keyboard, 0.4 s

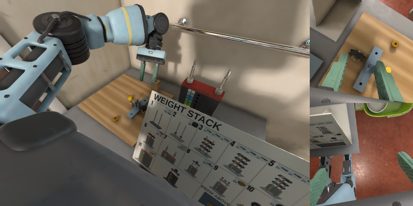R 341 147 -54, -1 100 0, 89 0 -45, 110. L -32 308 411, -19 83 -53, -96 -4 28, 43. Base. Head 27 48. Camera 515, 0 74 67, 100 0 0

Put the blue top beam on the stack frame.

L> a43 f73 w15 k6 e15 j1
